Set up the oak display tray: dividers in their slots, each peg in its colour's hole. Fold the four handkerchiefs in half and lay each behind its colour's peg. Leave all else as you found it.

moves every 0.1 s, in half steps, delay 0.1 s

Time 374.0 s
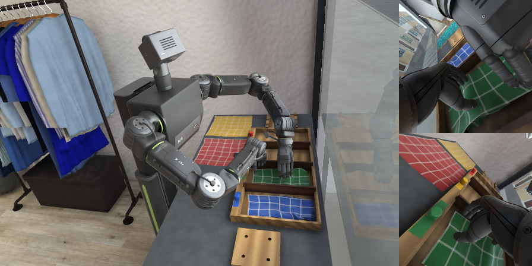C529 R534695501500600500527500596043t513511605i518567605m503567605r489568603l477570592e483649421 L559695490501600503527497596047t513490604i518431605m503431605r489431602l476428592e551627579

R498512499 L479508502494500501500
R498512499 L483508503t500502500i500498500m500498500r500498500
R497514500 L488510503
R497514500 L489512505l499499499
R499516502 L493514507
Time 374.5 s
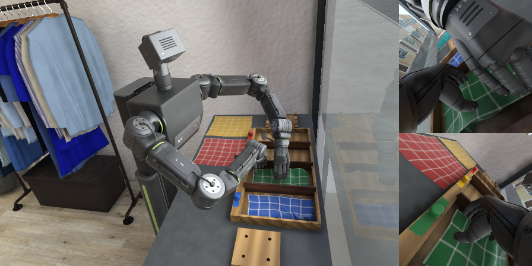C529 R534698501500600500527500596043t513511605i518567605m503567605r489568603l477570592e482650422 L556697491500600500527500596051t513493604i518429605m503429605r489428602l477426592e550628581

R499516502 L493514510l500500499
R499516502 L496516509
R499516502 L497516510l500500501
R497516500 L499514509
R497514500 L500512507
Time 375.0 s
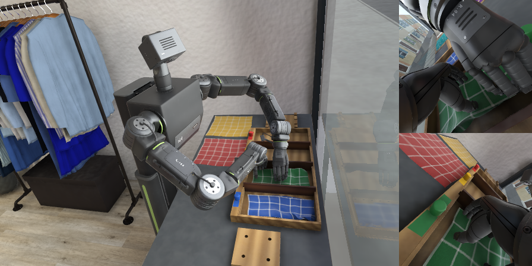C529 R535701501500600500527500596043t513511605i518567605m503567605r489568603l477570592e482651423 L555700493500600500527500596052t513493604i518429605m503429605r489428602l476425592e549629582

R497512500 L500510507
R497510500 L501510506l500499499
R497510500 L501510506
R497508500
L499504502l500498499
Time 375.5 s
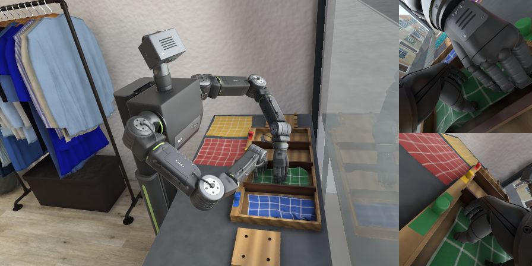C529 R535703502500600500527500596044t513511605i518567605m503567605r489568603l477570592e481652424 L556702494500600500527500596052t513493604i518429605m503429605r489428602l477427592e549630582

Ll500498499
Rm500501500 L497500500l500498499
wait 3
Rm501501500
hold
L500498500
Ri500501500 L504498498
L507498497
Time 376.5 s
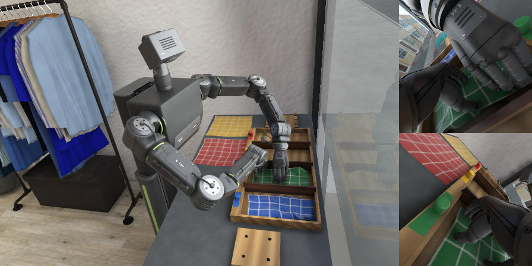C529 R535704502500600500527500596044t513511605i518567605m504568605r489568603l477570592e481652424 L556703494500600500527500596052t513493604i518429605m503429605r489428602l478428593e549630582

L508498496e506494492
Rt500500499m499500500 L508498496
L511500495
Rm499500501 L512498494
L514500495
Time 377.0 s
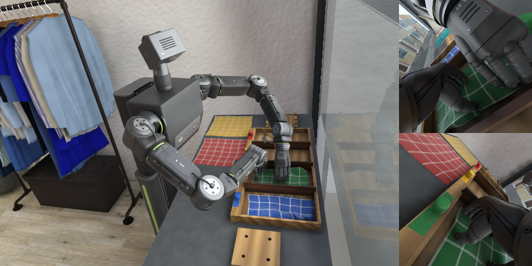C529 R535704502500600500527500596044t513511604i518567605m503568605r489568603l477570592e481653424 L558703494500600500527500596052t513493604i518429605m503429605r489428602l478428593e550629581

Rt500500501 L514498495
R498502499i500501501 L514498495
L515498496
Rm500501500 L516500494
Ri500501500 L516500494
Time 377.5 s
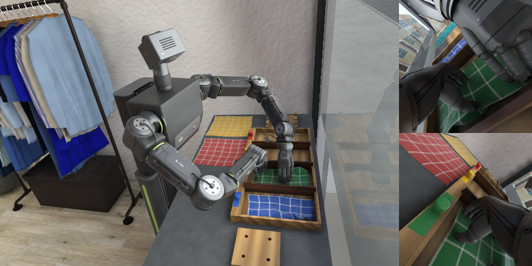C529 R535703502500600500527500596044t513511605i518567606m503567606r489568603l477570592e481653424 L561703493500600500527500596052t513493604i518429605m503429605r489428602l478428593e550630579

L516500494
Rm501501500 L516498494
L517498493
L517498493
Ri500501499 L519498494
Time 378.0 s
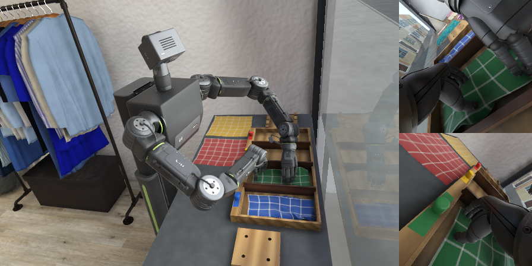C529 R535703502500600500527500596044t513511605i518567606m504568605r489568603l477570592e481653424 L565703492500600500527500596052t513493604i518429605m503429605r489428602l478428593e551630577

L519500494
L517500493
L517500493
Rt500501499m499501500 L516498494
L516498494
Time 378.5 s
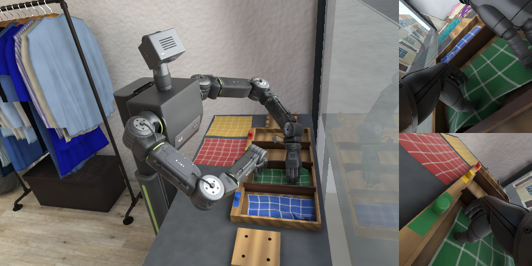C529 R535704502500600500527500596044t513511605i518568605m504568605r489568603l477570592e482652424 L569703491500600500527500596052t513493604i518429605m503429605r489428602l478428593e551631575

Ri500500501 L516498494
L516498494
Rm500500501 L516498494
Rt500500501 L516498494500500500500
L516498494
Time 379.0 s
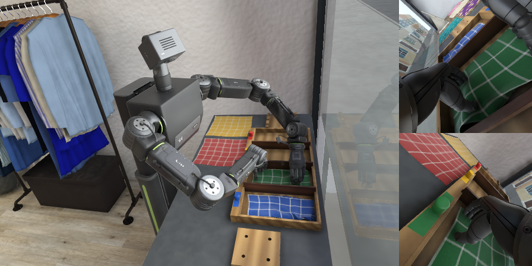C529 R535703502500600500527500596043t513512604i518568606m503568605r489568603l477570592e481653424 L573703490500600500527500596052t513493604i518429605m503429605r489428602l478428593e552632573

L514498495
Rt500499500 L514498495
L511498495
L511500495
L510500497
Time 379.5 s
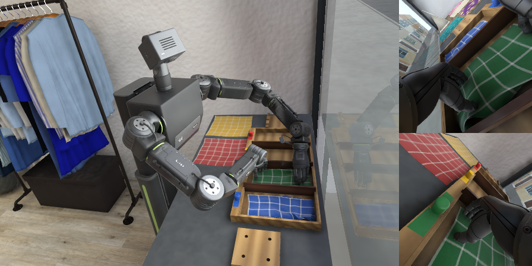C529 R535703502500600500527500596044t513511604i518567606m503568605r489568603l477570592e481653424 L576703489500600500527500596052t513493604i518429605m503429605r489428602l478428593e552633571

Ri500500499 L510500497
hold
hold
hold
Ri500500501m501501500 L498498499
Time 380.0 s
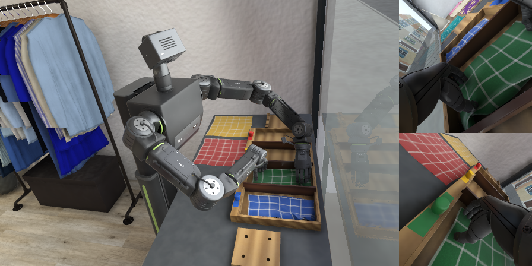C529 R535703502500600500527500596044t513511604i518567606m504568605r489568603l477570592e481653424 L578703488500600500527500596052t513493604i518429605m503429605r489428602l478428593e552633570

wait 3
L498500499
L498502499
Rm499500500
Rt499500500 L497502500
Ri500501499
L497498500
L497498498
R497502498 L495500496
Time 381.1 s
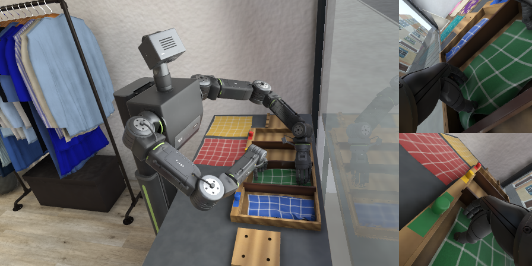C529 R535704502500600500527500596044t512511604i518568605m503568605r489568603l477570592e481653424 L578703488500600500527500596052t513493604i518429605m503429605r489428602l478428593e552633570

R495502496e502494497 L495500494
Ri500500501 L493500493
R495502494t500499500 L493500490
R495502494 L493500490
R493502493i500499500 L493500490
